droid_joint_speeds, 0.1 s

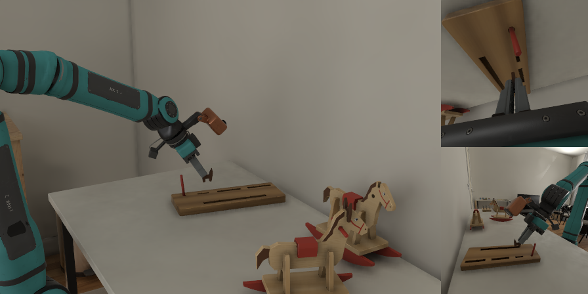R joints 1 -13 128 -25 39 46, 593 -68 857, 46 -28 -84, 52 86 0, 5. Camera -505 -1079 1410, 72 62 -30, 65 -76 0

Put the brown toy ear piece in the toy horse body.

[0.57, -0.02, -0.21, 0.50, 0.02, -0.97, 1.00]
